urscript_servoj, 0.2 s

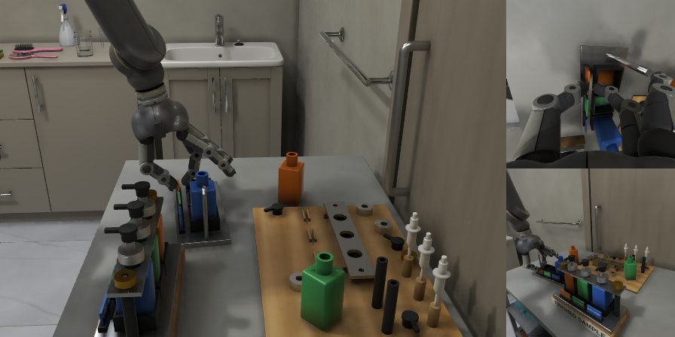R joints -54 32 1 121 -27 20 48, 377 390 59, 19 8 -98, 90 37 21, 7, tips 0 -16 176, 30 109 169, 0 14 178, -30 108 169. Torso joints 832. Camera 748 -539 537, -20 89 -42, 98 22 0
servoj([-0.9374, 0.5626, 0.0111, 2.1166, -0.4777, 0.3470, 0.8328])
rq_move(243)
set_thumb([0.000, -0.016, 0.176])
set_index([0.030, 0.109, 0.169])
set_middle([0.000, 0.014, 0.178])
set_ring([-0.030, 0.108, 0.169])
set_torso([0.832])

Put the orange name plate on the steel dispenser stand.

servoj([-0.9289, 0.5451, 0.0207, 2.1171, -0.4765, 0.3668, 0.8185])
rq_move(240)
set_thumb([0.000, -0.017, 0.175])
set_index([0.030, 0.115, 0.165])
set_middle([0.000, 0.016, 0.178])
set_ring([-0.030, 0.114, 0.165])
